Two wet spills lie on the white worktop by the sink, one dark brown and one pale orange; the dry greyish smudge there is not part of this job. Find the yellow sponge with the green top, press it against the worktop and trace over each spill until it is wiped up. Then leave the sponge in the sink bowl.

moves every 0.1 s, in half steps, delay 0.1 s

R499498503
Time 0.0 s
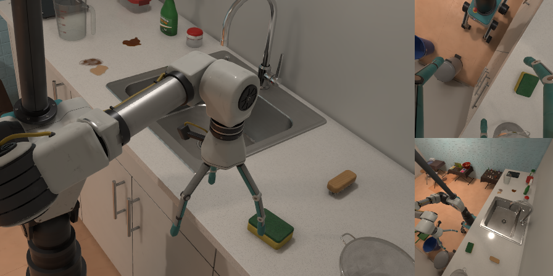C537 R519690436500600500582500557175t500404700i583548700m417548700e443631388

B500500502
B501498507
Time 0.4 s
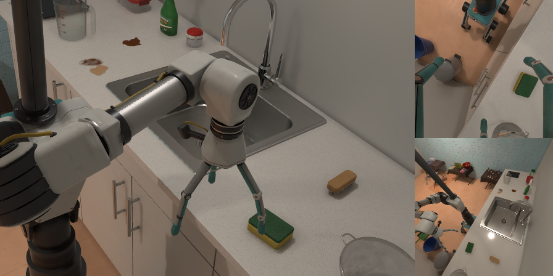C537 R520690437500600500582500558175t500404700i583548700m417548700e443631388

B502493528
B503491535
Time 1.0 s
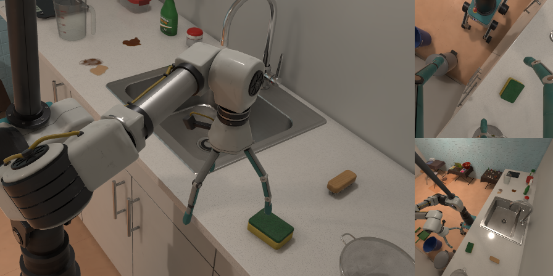C537 R523690449500600500572500570175t500404700i583548700m417548700e454631388

B506483565
B506482569
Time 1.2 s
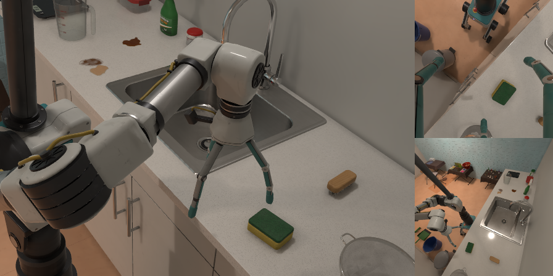C537 R524690455500600500565500576175t500404700i583548700m417548700e460631388

B507481573
B507480577
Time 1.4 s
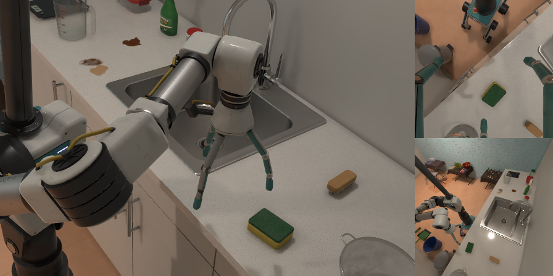C537 R524690463500600500557500582175t500404700i583548700m417548700e468631390

B508479581
R498498501 B508478583
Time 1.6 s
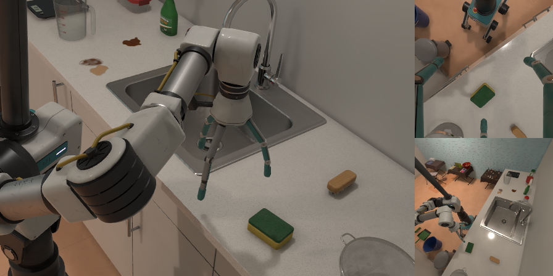C537 R524690471500600500547500588175t500404700i583548700m417548700e476631392

B508477585
B508477587
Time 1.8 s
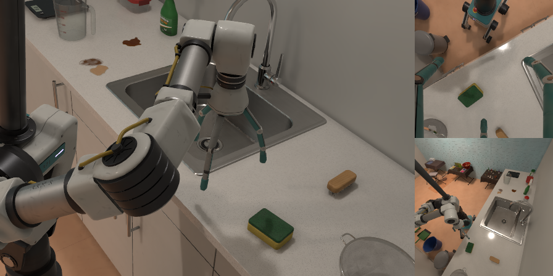C537 R522690480500600500536500593175t500404700i583548700m417548700e484631396

B508477588
B508477588
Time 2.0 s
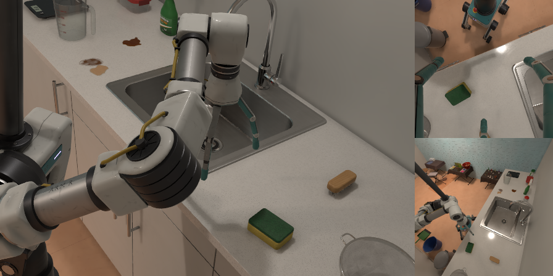C537 R519690489500600500524500597175t500404700i583548700m417548700e492631401

B508477588
B509477588
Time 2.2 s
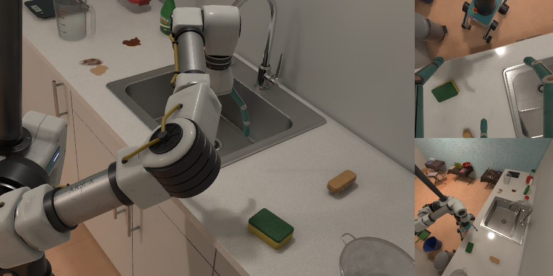C537 R515690498500600500512500599175t500404700i583548700m417548700e499631407

B509477587
B508478585
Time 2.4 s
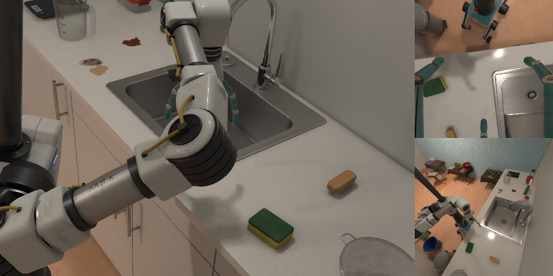C537 R510690506500600500499500600175t500404700i583548700m417548700e506631414

B507478582
B507479579
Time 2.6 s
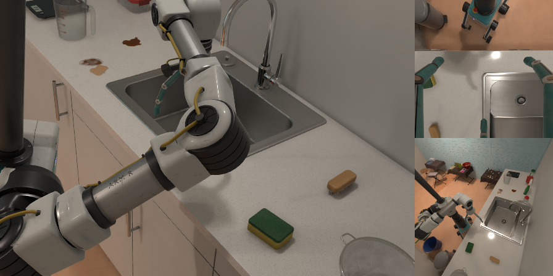C537 R504690513500600500487500599175t500404700i583548700m417548700e512631421

B507480575
B507481571
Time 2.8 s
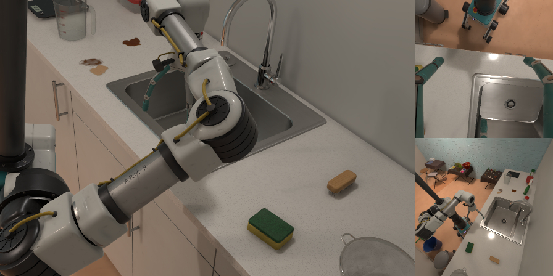C537 R498690519500600500475500597175t500404700i583548700m417548700e516631429

B506482567
B506484563
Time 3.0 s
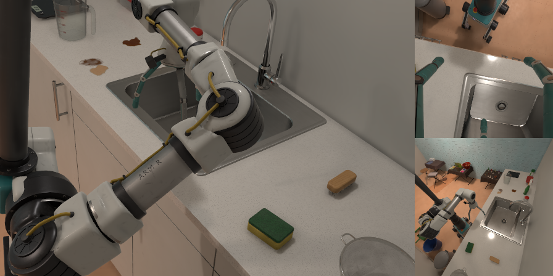C537 R492690524500600500466500594175t500404700i583548700m417548700e519631436

B505485557
B504487551
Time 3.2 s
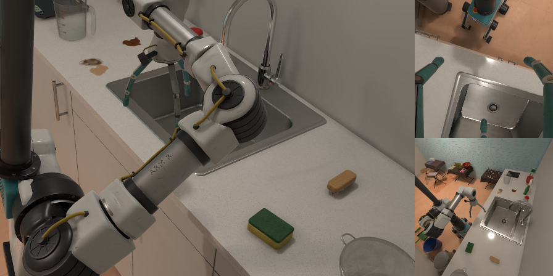C537 R486690527500600500457500590175t500404700i583548700m417548700e521631442

B504488545
B504490539
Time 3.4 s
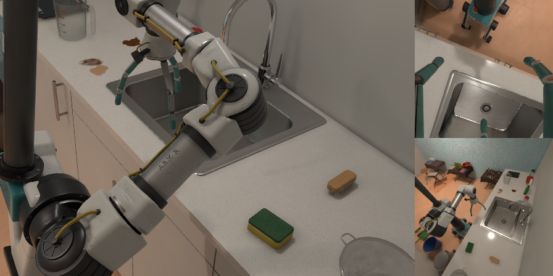C537 R482690530500600500451500587175t500404700i583548700m417548700e523631448

B503491532
B502493525
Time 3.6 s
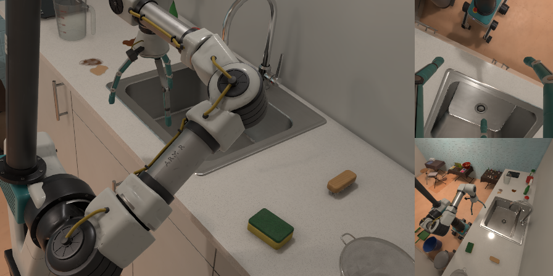C537 R478690532500600500446500584175t500404700i583548700m417548700e523631453

B501495519
B500497512
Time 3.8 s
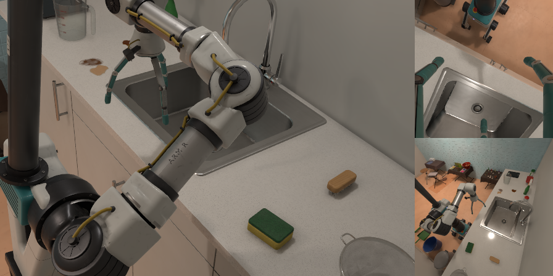C537 R476690532500600500443500582175t500404700i583548700m417548700e524631455

hold
hold
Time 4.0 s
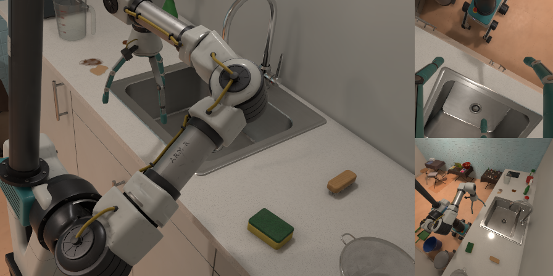C537 R474690533500600500442500582175t500404700i583548700m417548700e524631457

hold
R505500493500504500500t500503500i497499500m503499500
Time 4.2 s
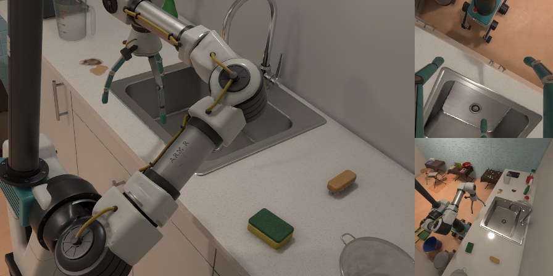C537 R474690533500600500442500582175t500404700i583548700m417548700e524631457

R517502485500510500500t500509500i492496500m508496500
R540506467500520500500t500512500i490494500m510494500
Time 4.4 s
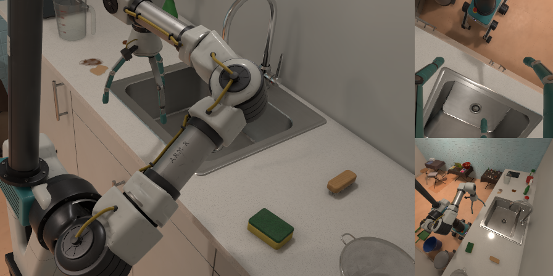C537 R475690532500600500443500582175t500406700i581547700m419547700e524631457

R559508453500530500500t500511500i491494500m509494500
R577510438500538500500t500511500i491494500m509494500e559500425
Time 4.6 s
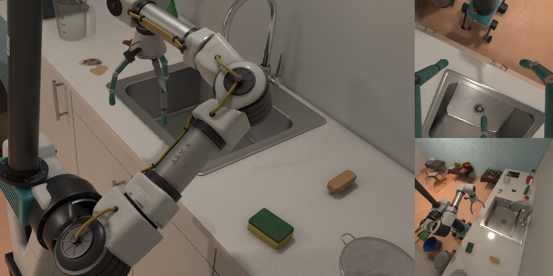C537 R478691530500600500448500585157t500415700i574543700m427543700e526631454

R587512428500544500500t500511500i491495500m509495500e562500412
R594514423500546500500t500511500i490495500m509495500e561502406
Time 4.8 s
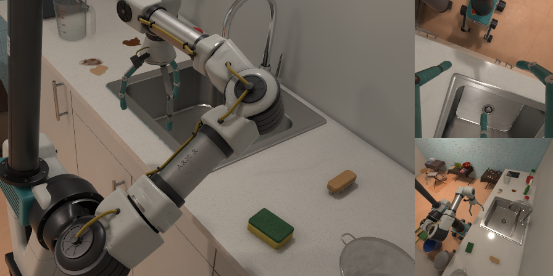C537 R485692525499600500457499590143t500422700i568539700m432539700e531631449

R596514422499548498500t500511500i490495500m510495500e556502401
R596514424499548498500t500511500i490494500m510495500e551504399
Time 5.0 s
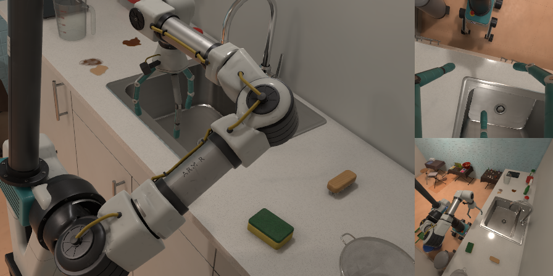C537 R493693519499600501469499595129t500430700i562536700m438536700e536631441

R596514424497548499500t500510500i491494500m510494500e547508399
R596514424498548501500t500505500m506496500e544514398
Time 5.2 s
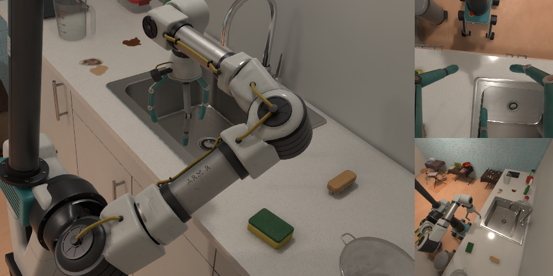C537 R501694512500600501483499598115t500437700i555532700m445532700e540631433

R598514423498548501500t500518499i478487499m522487499e539516398
R597514421499548498500t500501500i499499500m501499500e534516397
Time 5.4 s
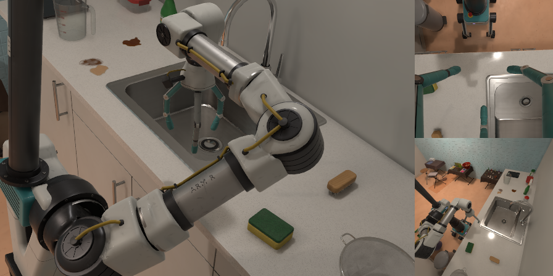C537 R509696506499600500496500600105t500441700i551529700m449529700e544632424

R596514422499548498500e529518399
R596514422499548498500i510506500
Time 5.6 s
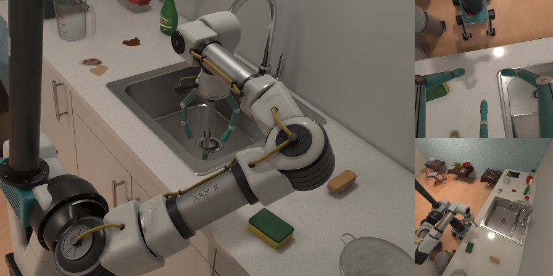C537 R517697500499600500510500600090t500446700i544525700m456525700e547633416

R596514424499548498500
R598514423499548498500
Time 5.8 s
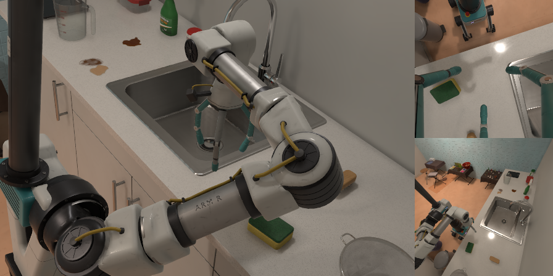C537 R525698494500600500523500597103t500442700i550528700m450529700e549634408

R596514424499548498500
R596514424500548500500e509528409
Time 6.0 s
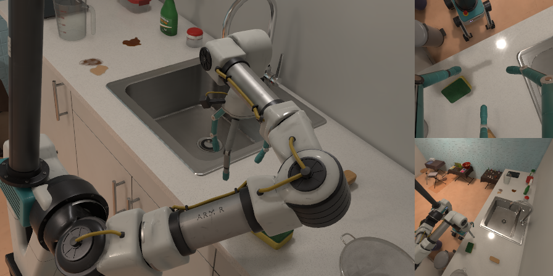C537 R533699487500600500536500593103t500442700i550529700m450529700e551637400

R596516424500548500500e505528415
R591520427499546498500e503528419
